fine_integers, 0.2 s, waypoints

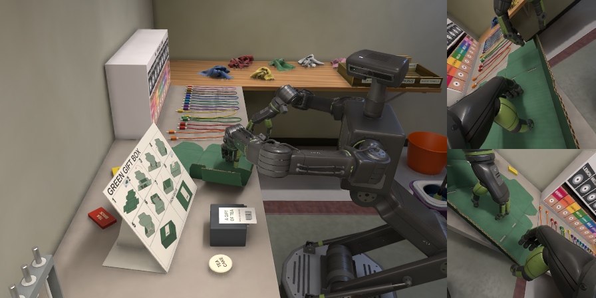R 424 -157 81, 0 -1 -100, 99 12 -1, 48, tips 15 15 124, 21 78 125, 4 78 125, -13 79 122, -28 80 109. L 505 -6 17, 1 0 -100, -28 96 0, 64, tips 15 -8 124, 21 -86 125, 4 -87 125, -13 -89 121, -27 -91 108. Base. Camera 295 1264 804, 17 -86 -49, -98 -21 2
42368,-15720,8135,20803,23477,-174,4800,1525,1526,12441,2128,7847,12548,392,7804,12496,-1267,7874,12159,-2770,8034,10902,50487,-560,1713,-4398,30998,-22,6357,1492,-794,12436,2074,-8584,12538,403,-8719,12497,-1252,-8926,12147,-2729,-9073,10842,0,0,0

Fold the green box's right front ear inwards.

42882,-15864,4998,20940,23381,-193,4826,1537,1502,12441,2130,7897,12547,395,7811,12494,-1264,7891,12162,-2764,8052,10900,50316,-376,475,-4410,31079,182,7180,1492,-305,12437,2076,-8997,12536,388,-8934,12537,-1248,-8960,12146,-2733,-9122,10820,-1,-10,-2
